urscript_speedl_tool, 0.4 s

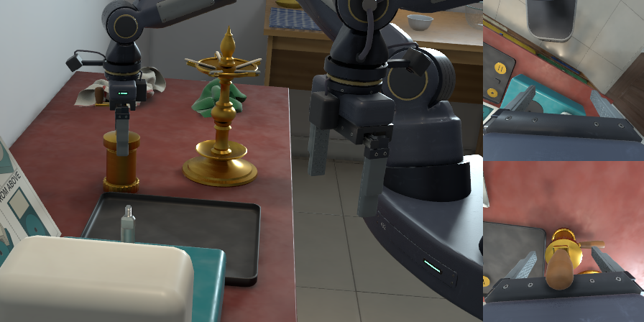R -191 549 1436, 0 100 0, -17 0 99, 110. L 144 375 874, 0 100 0, 39 0 -92, 110. Base. Camera 656, 3 37 93, 100 -7 0

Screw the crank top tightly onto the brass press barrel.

speedl(in_tool([0.001, -0.001, -0.001, 0.00, 0.01, 0.00]), a=5) # right
rq_move(108) # right
speedl(in_tool([0.000, 0.000, 0.000, 0.00, 0.00, 0.00]), a=5) # left
rq_move(0) # left
set_base([0.000, 0.000, 0.000])
